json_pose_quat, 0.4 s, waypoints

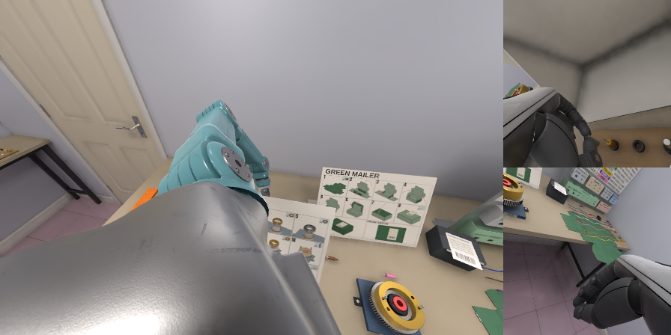R 331 -350 164, 4 6 -100, 98 18 5, 0, tips 16 43 124, 23 53 125, 6 50 125. L 209 481 69, 0 0 -100, -10 100 0, 0, tips 18 -36 106, 19 -55 108, 7 -44 65. Base. Head 75 41. Camera 50 82 715, 19 73 -66, 97 -25 0
{"right": {"position": [0.331, -0.350, 0.164], "rotation": [0.005, -0.640, -0.768, -0.036], "gripper": 0.000, "thumb": [0.016, 0.043, 0.124], "index": [0.023, 0.053, 0.125], "middle": [0.006, 0.050, 0.125]}, "left": {"position": [0.209, 0.481, 0.069], "rotation": [0.002, -0.049, 0.999, 0.001], "gripper": 0.000, "thumb": [0.018, -0.036, 0.106], "index": [0.019, -0.055, 0.108], "middle": [0.007, -0.044, 0.065]}, "base": [0.000, 0.000, 0.000], "head": [1.317, 0.720]}

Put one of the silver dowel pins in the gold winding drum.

{"right": {"thumb": [0.015, 0.046, 0.123], "index": [0.024, 0.051, 0.124], "middle": [0.006, 0.049, 0.124]}, "left": {"position": [0.343, 0.433, 0.131], "rotation": [0.002, -0.203, 0.979, -0.002], "thumb": [0.018, -0.039, 0.104], "index": [0.020, -0.053, 0.107]}, "head": [1.315, 0.719]}
